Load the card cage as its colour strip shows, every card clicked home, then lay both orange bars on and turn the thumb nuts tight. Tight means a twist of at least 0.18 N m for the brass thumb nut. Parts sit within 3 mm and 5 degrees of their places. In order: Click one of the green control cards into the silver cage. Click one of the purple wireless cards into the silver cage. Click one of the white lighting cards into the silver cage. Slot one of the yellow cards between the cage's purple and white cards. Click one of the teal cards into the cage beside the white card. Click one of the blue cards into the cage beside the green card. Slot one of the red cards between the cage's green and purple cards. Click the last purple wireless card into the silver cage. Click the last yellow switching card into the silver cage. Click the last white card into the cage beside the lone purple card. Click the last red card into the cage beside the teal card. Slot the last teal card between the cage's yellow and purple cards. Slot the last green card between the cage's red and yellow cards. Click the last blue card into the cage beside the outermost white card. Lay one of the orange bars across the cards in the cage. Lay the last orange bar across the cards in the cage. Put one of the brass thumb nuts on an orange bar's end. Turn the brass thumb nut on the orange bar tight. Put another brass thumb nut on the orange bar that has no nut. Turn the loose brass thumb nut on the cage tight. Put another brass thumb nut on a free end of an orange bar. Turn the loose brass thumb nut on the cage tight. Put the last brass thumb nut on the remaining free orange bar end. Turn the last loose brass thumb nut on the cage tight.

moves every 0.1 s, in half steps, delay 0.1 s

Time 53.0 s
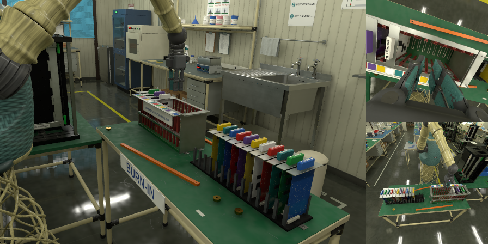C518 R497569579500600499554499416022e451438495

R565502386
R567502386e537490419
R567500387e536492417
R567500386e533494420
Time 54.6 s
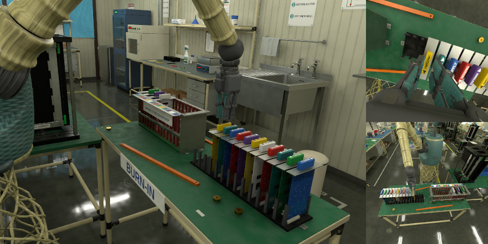C518 R541577501500600499555499416022e474438441

hold
hold
hold
R499524503
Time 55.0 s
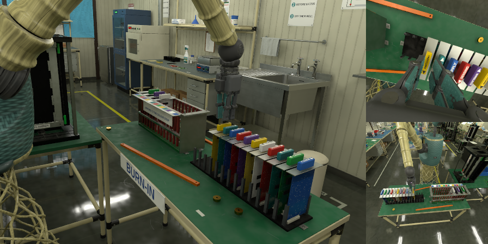C518 R542577501500600499554499416022e474438441

R499546503
R499554503
R501542502
R497522499
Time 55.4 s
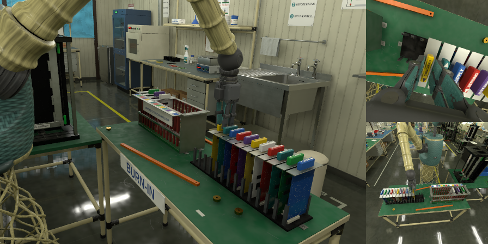C518 R542586501500600499554499416022e477441444

R497504499500500500478
R498498501
hold
hold
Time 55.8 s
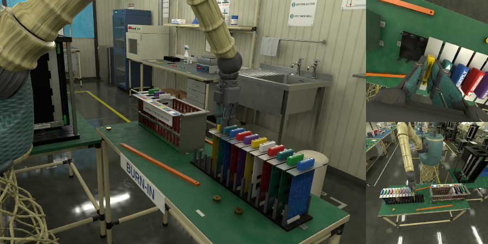C518 R541587501500600498554499416013e479443445

R498498501
R498488501
R498474501
R498456501
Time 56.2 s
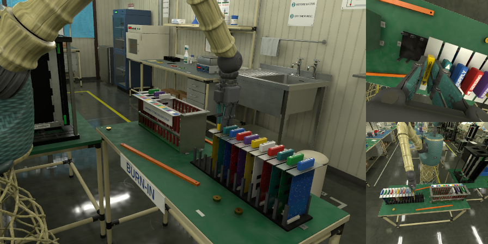C518 R541587501500600498554499416012e478442445

R498442501e482478475
R498432501
R500424500
R498406501
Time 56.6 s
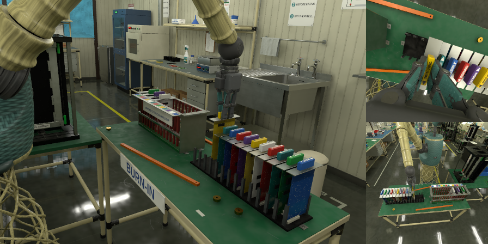C518 R541573501500600499554499416012e474438441

R493388505
R485378521e452458482
R475380540e453460495
R460398567e454464520
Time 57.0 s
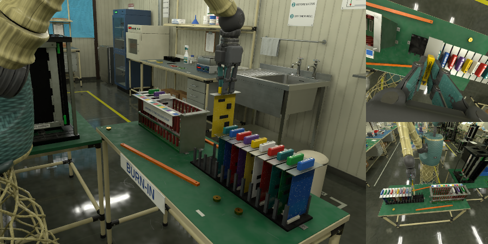C518 R540549504500600499554499416012e465429436

R447420590e457472543
R439444606e461478559
R435462612e466484567
R433478614e472490571
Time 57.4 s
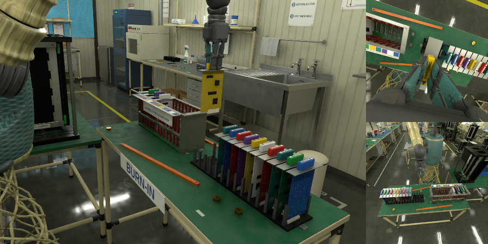C518 R528534523500600498554498416012e455422444

R432488615
R430496616
R432498615
R432500617
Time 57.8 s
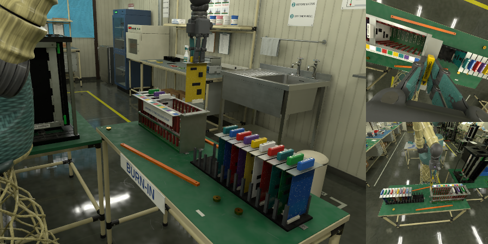C518 R516532545500600498554498416012e448421461

R430500618e477512578
R432500615
R433498614
R433500614
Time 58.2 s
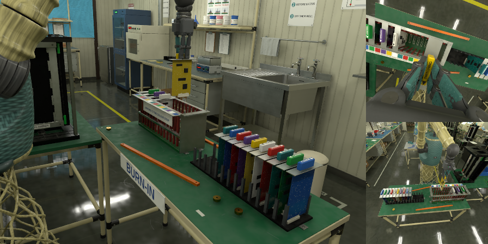C518 R501532570500600498554498416012e442423478

R432500615
R433500613
R436500609
R444504593e482534563
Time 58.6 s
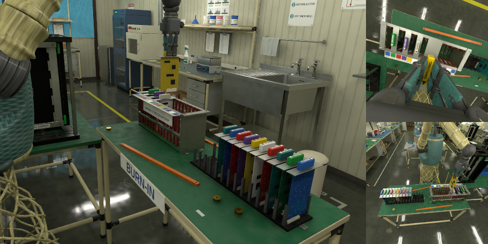C518 R487532595500600498554498416012e435428496

R456510573
R476516544
R489516521
R497512508
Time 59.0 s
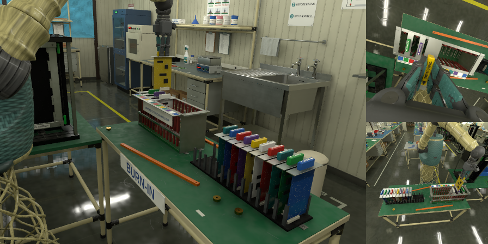C518 R477534612500600498554498416012e431435508

R499504503
hold
hold
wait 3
R501500497
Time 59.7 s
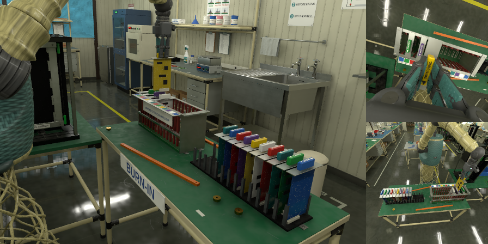C518 R477536612500600498554498416012e431436509

hold
hold
hold
R498520501
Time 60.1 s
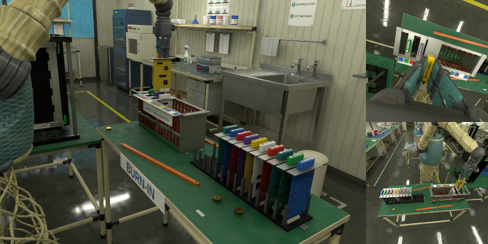C518 R477536612500600498554498416012e431436509

R498544501501500497500
R500552500
R500546500
R497536499
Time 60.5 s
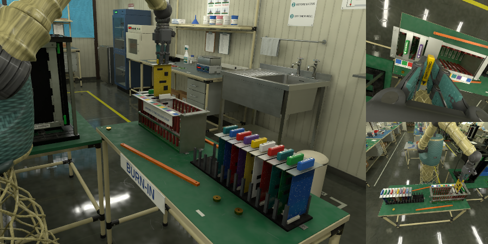C518 R477543612501600499554498416012e432437511

R497526499
R500512500
hold
hold
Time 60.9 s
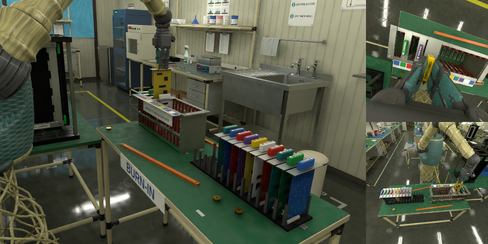C518 R477549612501600499554498416012e433439512

hold
R500528500
R500562500
R501590502
R501600502
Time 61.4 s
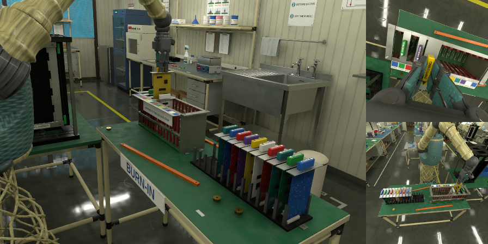C518 R477555612501600499554498416012e433441514

R500602500
R500592500
R500574500
R500556500e519528514
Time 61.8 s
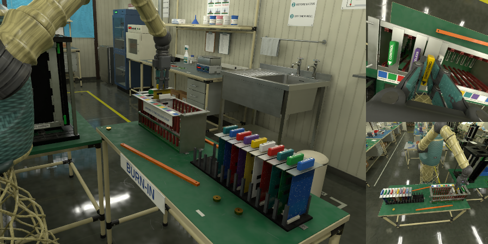C518 R477576612501600499554498416013e436450521

R500544500e517524510
R500538500e511520511
R500532500e506516510
R500528500e506514509
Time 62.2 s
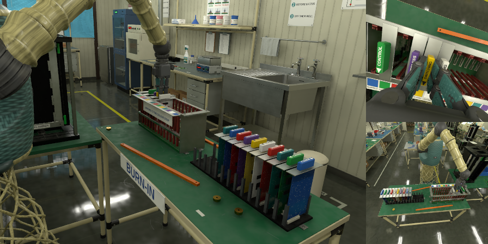C518 R477585612501600499554498416012e439454523

R500528500e504514509
Re502510506
hold
hold
R501512502
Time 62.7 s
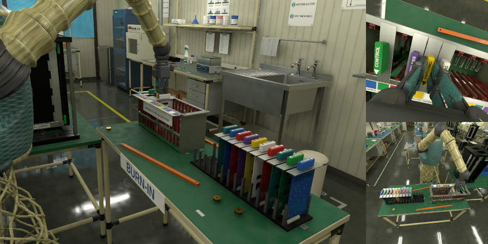C518 R477586612502600499554498416012e439455524

R501504502
R501502502
R500502500501500502510
R500502500501500502505
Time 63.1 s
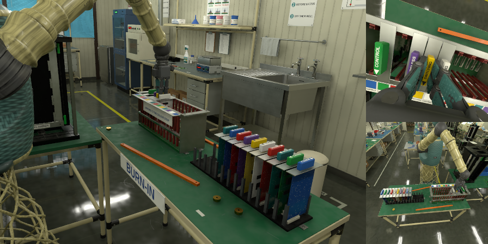C518 R477586612502600499554498416013e439455524

hold
R501502502
R501498502
R501480502
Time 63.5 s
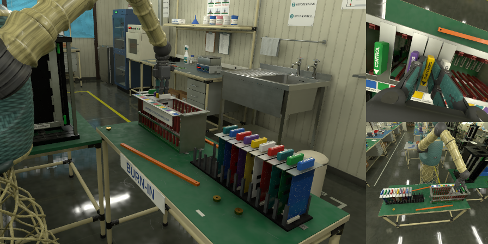C518 R477586612501600499554499416017e440455523

R500458500
R501436497499502498500
R503432486497508499500
R519444462498528501500
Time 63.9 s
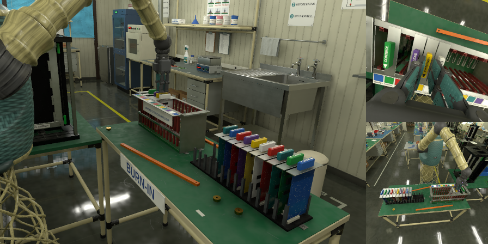C518 R477577611501600499553498415018e438451521

R539460435501550502504
R553478412501566502500
R559492399500576500500
R560500397498578501500
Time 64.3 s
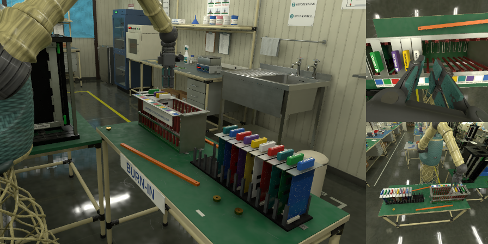C518 R486569596500600499517499401022e435442514

R560502397498580501500
R562502396498578501500
R561500394500578500500
R560500397499578498500
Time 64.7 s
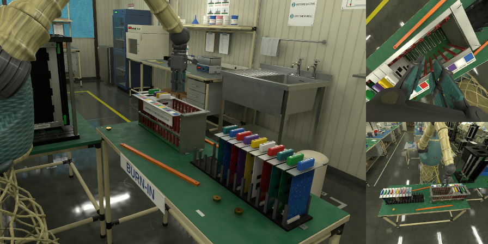C518 R499570574499600498458498409022e433436508

R560500397497580499500e501490487
R559502399498578501500e506494489
R563502398500578500500e506498493
R561502394500580500500e507502497
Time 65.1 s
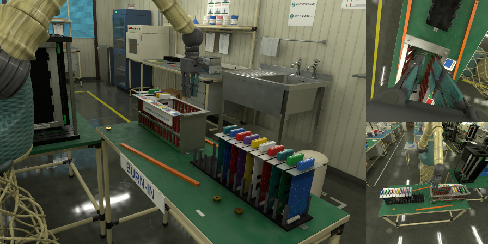C518 R512570551499600499414498448022e434433505

R560502397497578499500e512504497
R558502397497578499500e514508499
R560502397499578498500
R562502396500578500500
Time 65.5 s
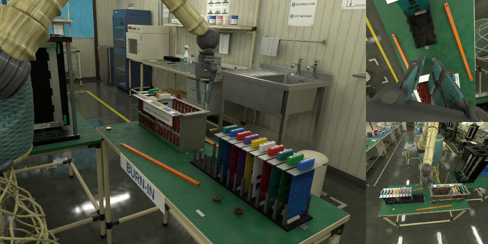C518 R525570529498600499400499505022e437434503

R560500397500578500500
R559502399499578498500
R556506403497574499500
R550512416497564499500
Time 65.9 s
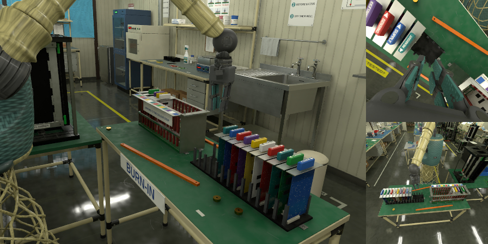C518 R538571506499600500420499560022e443437502

R540520433499550498500
R524524458499532498500
R511522479499516498500
R504514494497506499500
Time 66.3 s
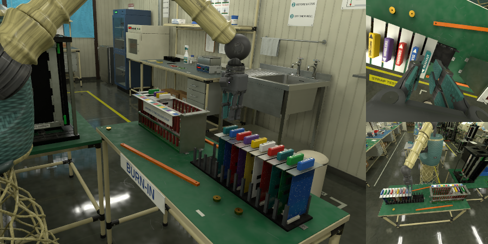C518 R545574494499600500443500582022e450443503

R499508498
R500502500500500500500
R500500500
hold
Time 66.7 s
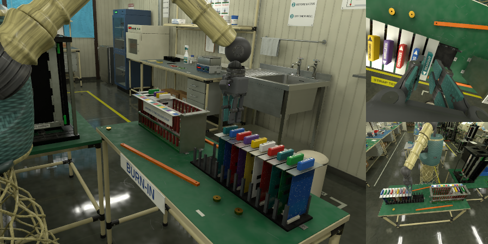C518 R546576493499600499446500584022e451444503

hold
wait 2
R498500501
hold
hold
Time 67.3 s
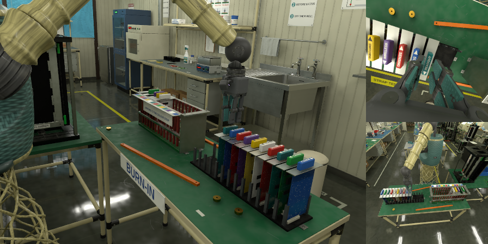C518 R546576493499600499445500584022e451444503

R498498501
hold
hold
R501524502
R501548502
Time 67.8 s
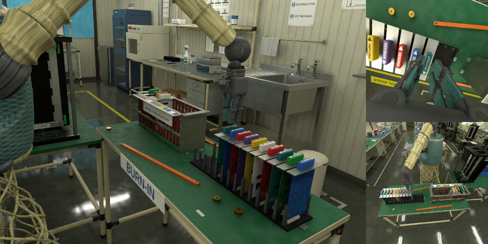C518 R546577493499600499445500584022e451444503

R501554502
R500542500
R497520499
R497504499499500498478
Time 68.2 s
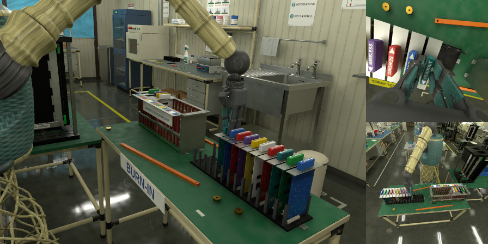C518 R546587493499600499445500584022e456449504

hold
R500500500500500500500
hold
R500498500
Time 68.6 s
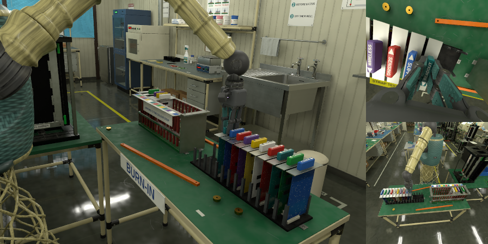C518 R546587493499600499445501584013e456449504

R498488501
R498474501
R498456501
R498442501
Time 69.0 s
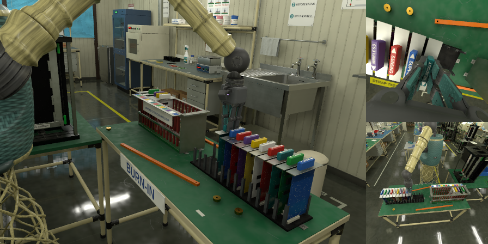C518 R546584493499600499446500584012e455448504

R498432501
R498424501
R497406503500496500500
R494390511500490500500
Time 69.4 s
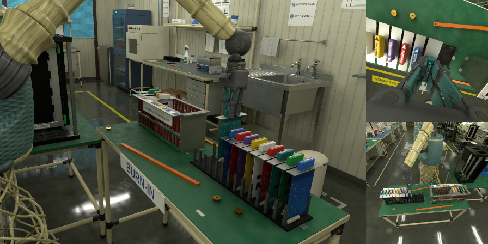C518 R546571493500600499446500584012e448442503

R480382531498474501500
R467388552498458501500
R458406573498440501500
R450424586500426500500
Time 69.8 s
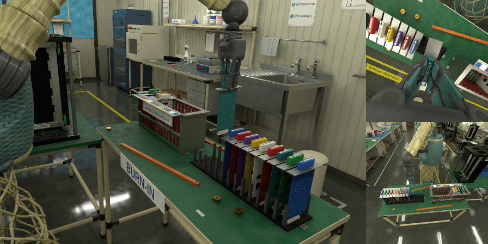C518 R541544502500600498427501569012e435432501

R446446592500420500500e451462474
R444462593500420500500e463468476
R445474595501420502500e473476481
R446482597501420502500e480482482
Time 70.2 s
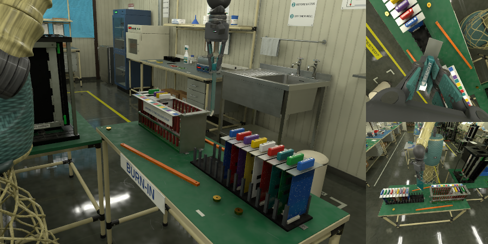C518 R530534521501600498401501516012e424424497

R445490595498420501500e489486483
R443494596500420500500e493490483
R444496593501422502500
R445498595501420502500
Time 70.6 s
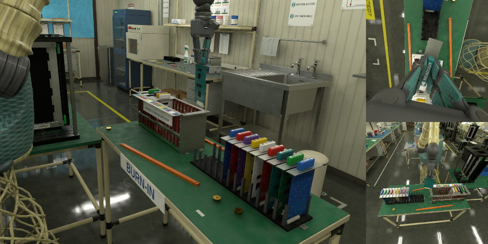C518 R518532542501600498409500458012e420421494

R447498594501420502500
R445500595501420502500
R446500592501422502500
R444500593501420502500
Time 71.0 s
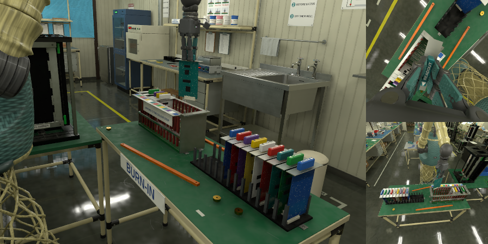C518 R506532562501600498449498414012e422421493

R445500595501420502500
R446500592501422502500
R446498592501422502500
R447500590501424502500
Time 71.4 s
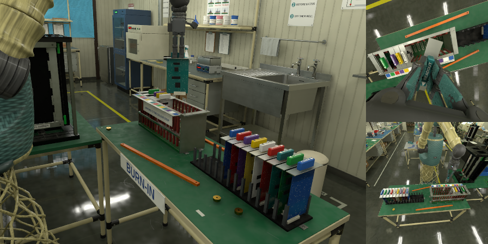C518 R495532582500600498507498400012e426424495

R457504575503436501500
R465512559503448501500e527522515
R476514537500466500500e522518513
R487518520500482500500e513512512
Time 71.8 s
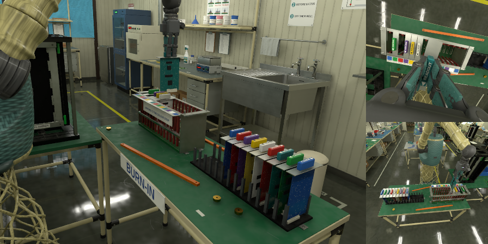C518 R487533596500600498547499412012e431429500

R493512509
R497506503500498500500
hold
hold
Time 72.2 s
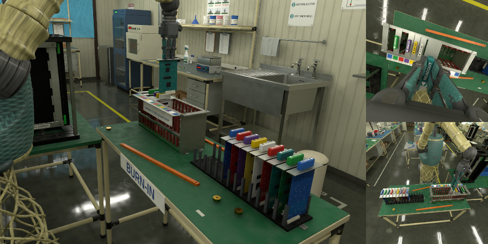C518 R485536599500600498554498416012e433431502

hold
hold
R500522500
R501544502501500502500
R501552502
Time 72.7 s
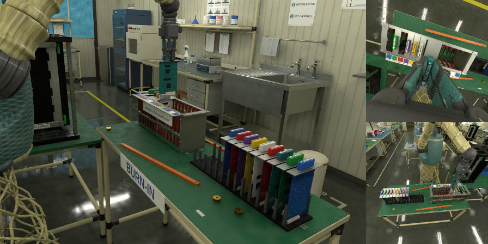C518 R485537599500600498554498416012e433431502

R502546499
R499536498
R498524501
R498512501
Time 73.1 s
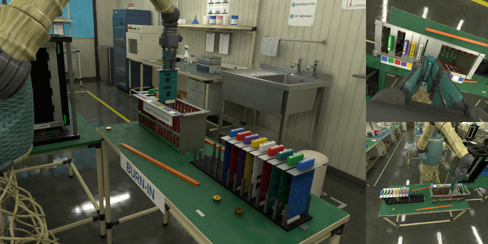C518 R485548599499600498554499416012e436435505

R500504500
hold
hold
R498528501
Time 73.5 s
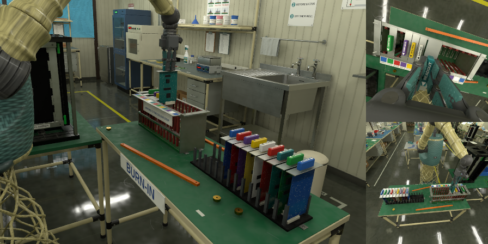C518 R485549599499600498554499416012e436435505

R498560501
R501590502
R503600501
R502600499
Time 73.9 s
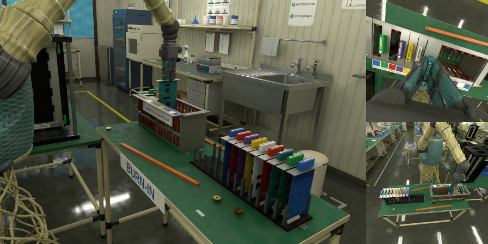C518 R485564600499600498554499416013e438439509

R500594500
R500578500
R501556502
R501540502
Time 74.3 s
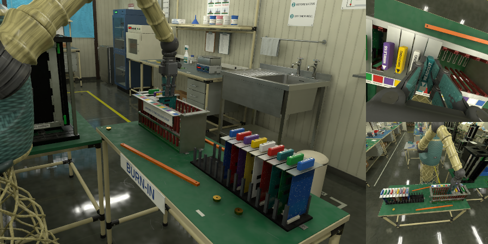C518 R485581599500600499554499416013e442448516

R501536502
R501530502500500500500
R501528502
R501524502
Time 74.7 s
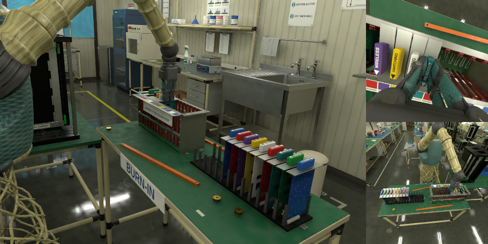C518 R485586599500600499554499416013e443451518

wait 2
R501514502
R501506502
R501504502e505500496
R501504502500500500510e507502497
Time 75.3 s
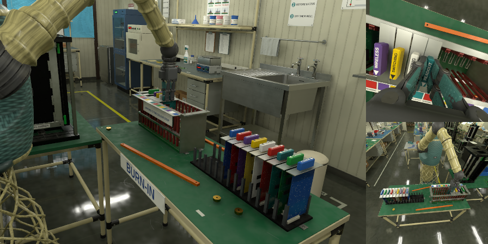C518 R485586599500600499554499416012e443451518

R501504502500500500505
hold
hold
hold
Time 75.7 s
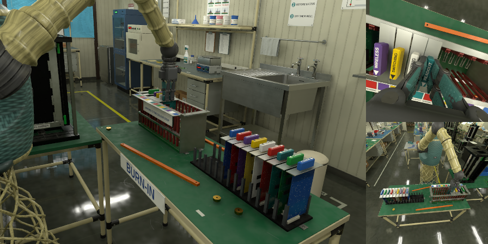C518 R485586599500600499554499416015e443451518

hold
R499500503
R499482503
R500456500
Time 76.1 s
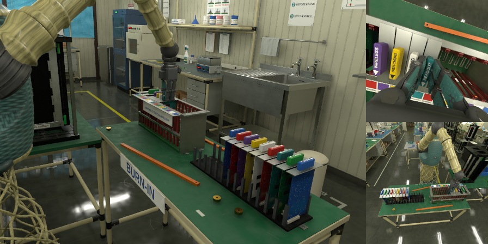C518 R485586599500600498554499416017e444451517

R502430495
R509424479
R529442448
R550466416500500500504
